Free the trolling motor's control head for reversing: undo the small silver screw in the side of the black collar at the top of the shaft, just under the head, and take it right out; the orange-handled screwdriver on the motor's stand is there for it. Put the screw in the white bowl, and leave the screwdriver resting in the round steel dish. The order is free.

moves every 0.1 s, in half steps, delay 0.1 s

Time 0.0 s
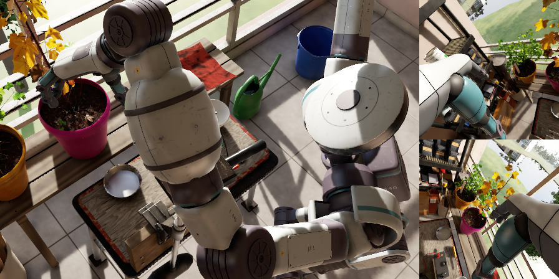C557 R508697492501600500400501506119t521486652i530630654m506630655e622689551 L449680389500600500600500493119t521514652i530370654m506370654e523703318

hold
R500510507503506502500t500503501i500497501m500496500 L498506496502504501500t500497501i500503501m500504500
R500526516509518505500t500507501i500493501m500493500 L497516489505508503500t500493501i500507501m500507500
R502554533516530509500t500510501i500490501m500490500 L496528479508514507500t500490501i500510501m500510500
R506580550523538513500t500511500i500490500m500489500 L494538471511520509500t500489500i500510500m500511500
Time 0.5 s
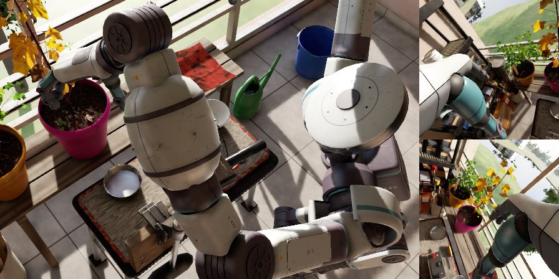C557 R508701496498600504401498515112t521492653i530624655m506625654e624688551 L448682388499600502599501489112t522509653i530376655m506375654e522705315

R516600565524532514500t500510500i500490500m500489500 L493546468513524510500t500490500i500510500m500511500
R524608571524522511500t500510500i500490500m500489500 L491548472515526511500t500490500i500510500m500511500
R528616572520508505500t500511500i500490500m500489500 L491548476515526511500t500489500i500510500m500511500
R534618566514496499500t500511500i500490500m500489500 L492550477512526511500t500489500i500510500m500511500e507568435
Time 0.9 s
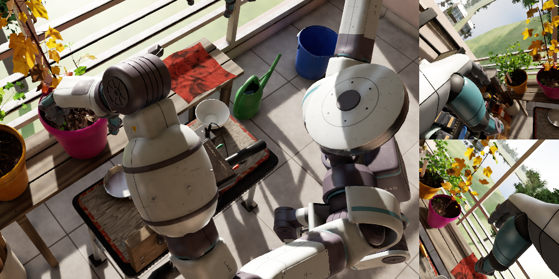C557 R512721510492598521407485533086t522505653i530611655m506611654e633694555 L446692382492599512596511473086t522496653i530389655m506389654e521718302

R538618554510486494500t500512500i500489500m500489500 L492550477512524511500t500489500i500511500m500511500e513566438
R541614545506478490500t500511500i500489500m500489500 L494548478512522511500t500489500i500511500m500511500e515566442
R535598532502476489500t500510500i500489500m500489500 L495540481511520509500t500490500i500511500m500511500
R520564518501482491500t500508500i500495500m500495500 L496528486506514506500t500491500i500505500m500505500
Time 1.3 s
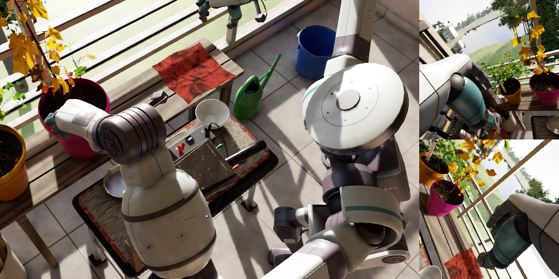C557 R520745521493597525403488522058t521518653i530597655m506597655e637718571 L445702377486597522588522458058t522482653i530403655m506403655e523732289

R509538508501488494500t500502500i500495500m500495500 L495516493503506502500t500498500i500505500m500505500
R509526505500492496500t500502500 L497512494503504502500t500498500i500503500
R510526503499492497500m500499500 L500510493503504502500t500502500i500501500m499500500
R509526505499490497500t500509499i500493499m500497499 L500510496502506504500t500494499i500505499m500502499
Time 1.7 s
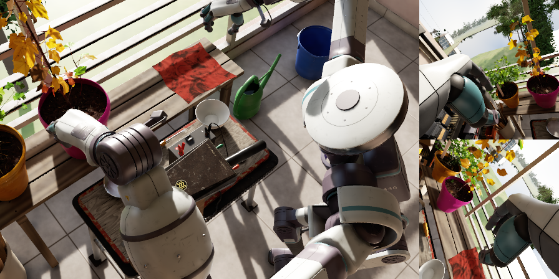C557 R522754523494597524401491513047t521523653i530591655m506591654e636736579 L444706376485596525585526454047t522477653i530409655m506409654e524738284

R508526507499490495500t500502500i500500499m500499500 L499512497502506504500t500499500i500501500m500501500
R506526506499492495500i500501500m500500501 L498512496i500501500m500501500
R505524503499492497500m500501500 L497512494502504501500t500494499i500504499m500502500
R508524502499490497500e497548510 L499510495503506502500t500499500i500499500m500500501
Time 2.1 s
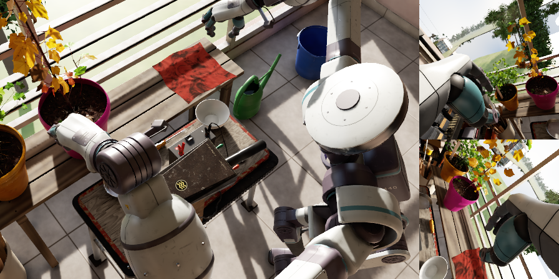C557 R524759525495597523400493507043t521526653i530590654m506590655e632749583 L444708375483595527583528452044t522475653i530411655m506410654e525742282

R508532502499486497500e534510497 L499514495502506504500m500500501
R509542505498482496500e571480485 L501518494503508506500m500499500
R511548504498478496500e584476482 L502520489505510507500
R510550506495476497500e581482480 L500524488506510506500
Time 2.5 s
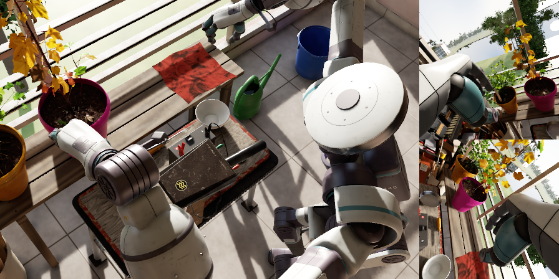C557 R525767526495598521400495495044t521526653i530590655m506590654e638753583 L443711374482594530579532448043t522474653i530410655m506410655e526745280

R507552504494474499500e574488480 L496526491506510506500
R499570506493464500500e565496480 L495538488507514508500
R489590507492450502500e553506484 L498548483508520514500
R475602507493442505500e524518495 L500556479509522517500
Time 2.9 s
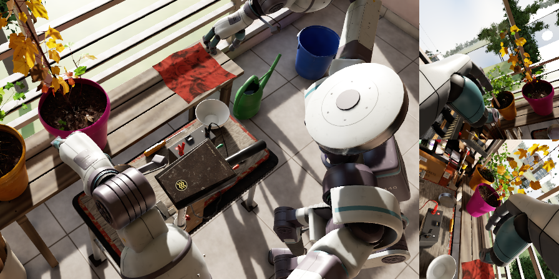C557 R526778526492598516403496476044t521526653i530590655m506590654e653751579 L443716372479591535573538444043t522474653i530410655m506410654e529753275

R460604505495442509500e493528508 L499558478511522518500
R445610503497442510500e457536519 L499562481511522518500
R434614503498442511500e434544527 L500562484508522518500
R428614498502442508500 L503560483508522518500
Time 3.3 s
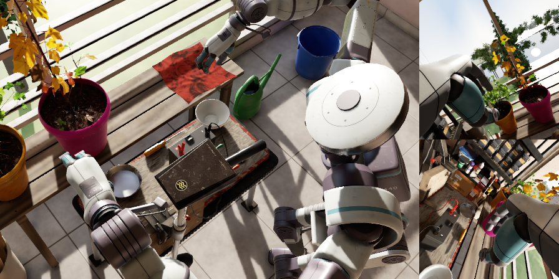C557 R516803527480598505425489435044t521526653i530590655m506590654e652756580 L443729368473585546555553436043t522474653i530410655m506410654e535766267

R426614492506444506500 L506560482510522519500
R427614483507446504500 L509562480509520521500
R426612476508446502500 L511562481509518521500
R427612470509446501500 L513560482506518522500e540550479
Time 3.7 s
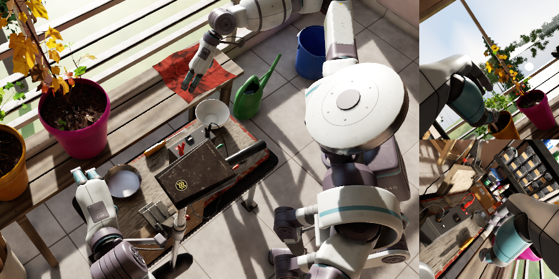C557 R501827525476597499458488410044t521526653i530590655m506590654e630767586 L444742365468577555536564432043t522474653i530410655m506410654e542779262

R428610465510444499500 L516560484505518524500e538548482
R431608463511442497500 L519558483505518524500e539548483
R434602458512442495500 L522560482507516525500
R438594455512444491500 L524558482504514525500
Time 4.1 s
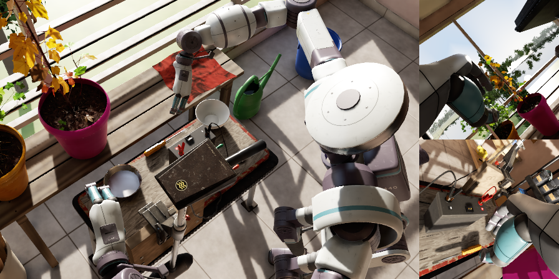C557 R486851518478597495498494400044t521526653i530590655m506590654e600783585 L448753362462568562516571432043t522474653i530410655m506410654e551789258

R444586454513444489500e357564448 L527558481504514525500
R447576456512444486500e360552438 L529554482503514527500
R451566458513444485500e364546428 L531554483503512527500e544540491
R456560461514446483500e373540420 L533552482501510526500
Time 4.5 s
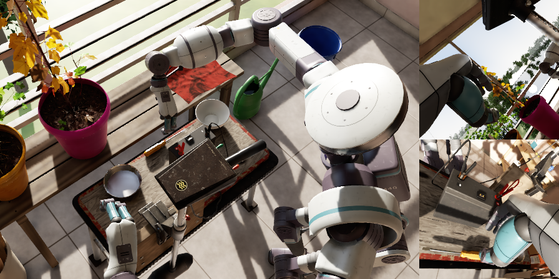C557 R474869508489599494539499408044t521526653i530590655m506590654e570797575 L453765358455558568495574433043t522474653i530410655m506410654e560800255

R461556464514452483500e386532418 L538550482500510528500
R474566478511470488500e425530438 L534544485499508525500e537548500
R489578491506488497500e465532464 L530536487499506522500e526560510
R500576504e493528484 L523526492499506518500e517558514
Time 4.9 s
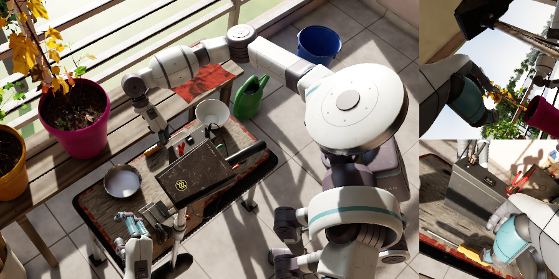C557 R468883502501600499564499423044t521526653i530590655m506590654e548805559 L460774354448548571477572434043t522474653i530410655m506410654e570808253

R501556503 L519518495498504511500e511544513
R501532503 L511512497499502506500e504526509
L504506498
R500500500
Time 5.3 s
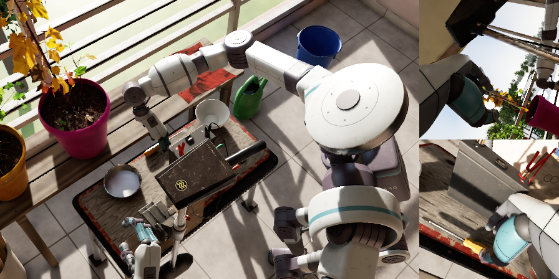C557 R468894502500600500564500423044t521526653i530590655m506590654e546810556 L463777353445544571470569434043t522474653i530410655m506410654e573817255

R500498500
hold
hold
R499502506
R496506514501502498500
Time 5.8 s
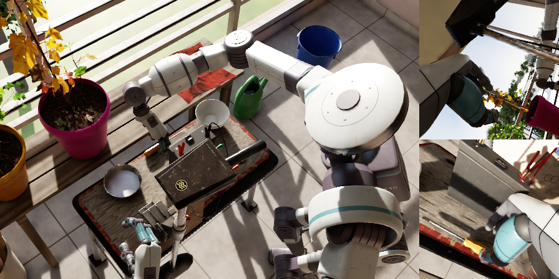C557 R468894502500600500564500423044t521526653i530590655m506590654e546810556 L463777353446544571470569434043t522474653i530410655m506410654e573817255

R494514518
R494522518500502500500
R496524511
R499522506
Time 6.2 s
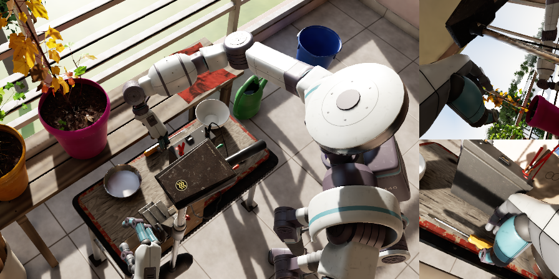C557 R467896505500600500563500422044t521526653i530590655m506590654e546811556 L463777353446544571470569434043t522474653i530410655m506410654e573817255

R500518500 L500500500
R500514500
hold
hold
